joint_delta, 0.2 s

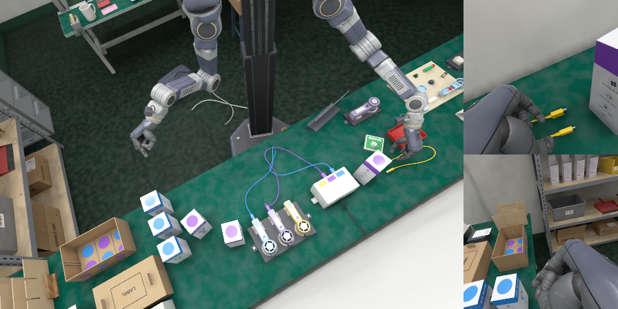R joints 89 13 -48 113 -1 -67 72, 419 -524 306, 71 -3 -71, -6 -100 -1, 0, tips 21 44 80, 17 46 124, 7 44 74, -10 40 66, -22 39 60. L joints 79 42 -69 50 71 -43 -19, 487 503 67, 8 -32 -94, -93 -36 4, 12, tips 16 -28 124, 15 -66 126, 6 -44 75, -10 -40 66, -22 -39 59. Torso joints 746. Base. Camera 873 -147 1111, -44 -5 -90, 12 99 -12

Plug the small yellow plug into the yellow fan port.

Rt500500500i499502501m500500500r500499501l500500500 L492499523472552497413499t501500500i500500500m500500500r500500500l501500499 B500500500
